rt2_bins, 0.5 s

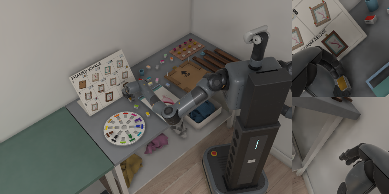R 291 -171 730, 1 1 -100, 92 -39 1, 96, tips 17 -13 122, 29 106 123, 6 107 125, -18 107 121. L 345 701 823, 0 0 -100, -90 -44 0, 36, tips 17 -20 123, 26 -73 124, 6 -73 124, -13 -40 66. Base. Camera -1047 619 2252, 69 -1 -72, -12 -99 -10

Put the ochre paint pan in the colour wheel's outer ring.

0 128 128 128 128 128 128 0 128 128 128 128 128 128 128 128 128 128 128 128 128 128 127 128 128 128 190 128 127 128 128 133 128 128 131 128 128 128 128 128 128 128
